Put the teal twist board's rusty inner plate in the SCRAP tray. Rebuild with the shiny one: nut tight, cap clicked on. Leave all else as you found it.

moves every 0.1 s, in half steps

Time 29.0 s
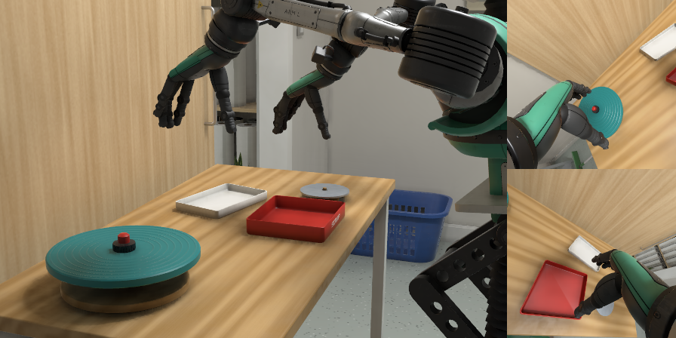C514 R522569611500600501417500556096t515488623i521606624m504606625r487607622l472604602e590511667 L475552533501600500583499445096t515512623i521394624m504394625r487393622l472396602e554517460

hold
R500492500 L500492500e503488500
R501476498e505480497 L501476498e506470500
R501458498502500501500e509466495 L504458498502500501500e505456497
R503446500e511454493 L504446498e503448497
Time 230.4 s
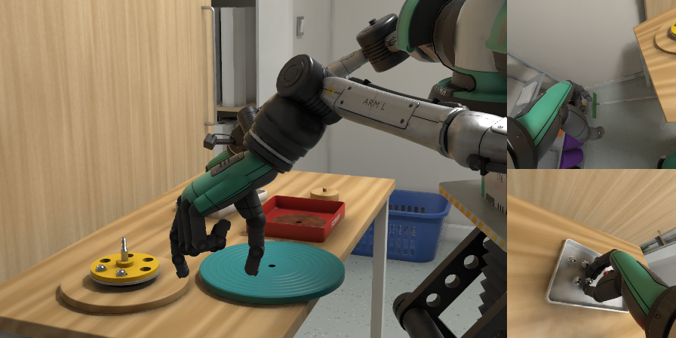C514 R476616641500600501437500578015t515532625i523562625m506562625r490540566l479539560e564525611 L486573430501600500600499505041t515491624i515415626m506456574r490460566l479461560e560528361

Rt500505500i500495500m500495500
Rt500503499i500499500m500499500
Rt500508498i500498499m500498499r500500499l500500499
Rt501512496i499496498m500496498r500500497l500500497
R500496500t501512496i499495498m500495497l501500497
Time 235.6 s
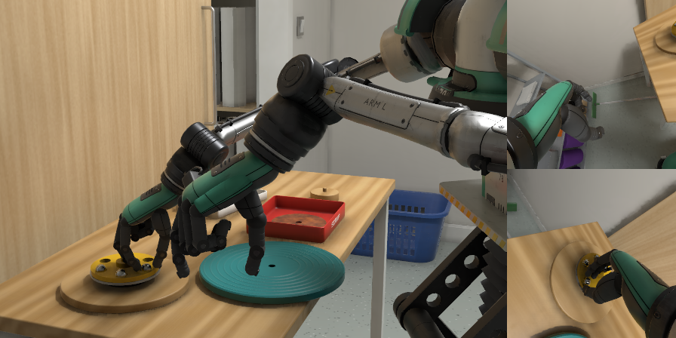C514 R450607525499600507400500493020t515529624i523563625m507566625r490543557l478541552e531545586 L486573430501600500600499505041t515491624i515415626m506456574r490460566l479461560e560528361

Ri501506501m500499500
R499490502501502498500t500497500i501508501m500501500r500499502l500499502
R499468502500506500500i501508501r500500504l500498505
R501434514500510500500i500503500r500499503
R506408536500514500500i499498500m500501500r500497504
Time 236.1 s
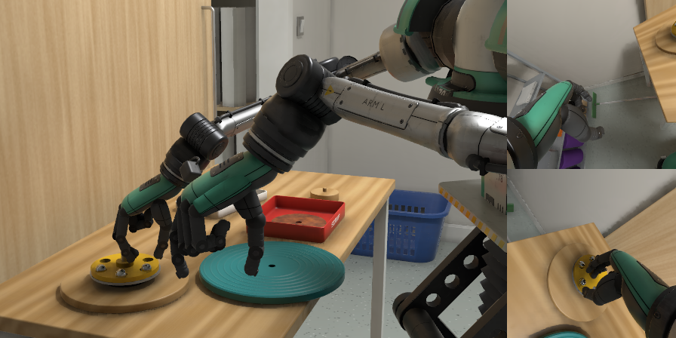C514 R450601526500600507400500496027t515527624i524571626m507567625r490542560l478539556e531543588 L486574430501600500600499505041t515491624i515415626m506456574r490460566l479461560e560528361

R510416571497516500500i499496500r500498504l501500502e527454546
R516448605497518500500r500499503e548456558
R521480627498520499500r500500502l501500502e564462561
R522496633498518499500r500500502l500500502e570468556
R520500632497518500500e568464549
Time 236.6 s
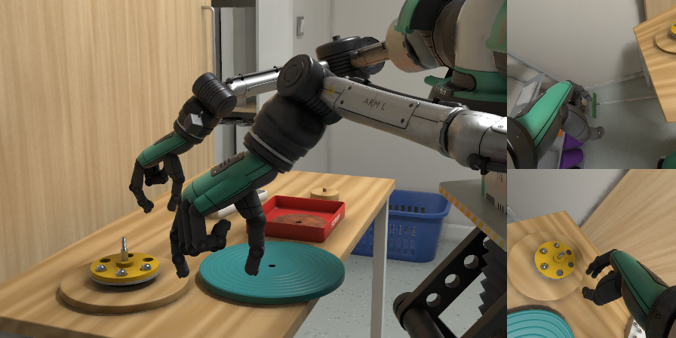C514 R454589551500600506401500512026t515526624i523567626m507567625r491540565l479539559e543533601 L486573431501600500600499505041t515491624i515415626m506456574r490460566l479461560e560528361

R521500630499518502500
R520498632500518500500
R522498633498518499500
R522500633498518499500
R523500631499520502500
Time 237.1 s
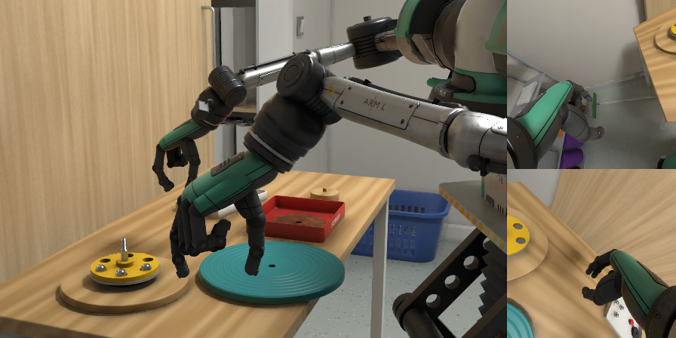C514 R459589585501600504404500527026t515526624i523567626m507567625r490540566l479539559e559524610 L486573430501600500600499505041t515491624i515415626m506456574r490460566l479461560e560528361

R521500630499518502500
R521498630497518500500
R521498630498518499500
R523498631500518500500
R521504630499518502500
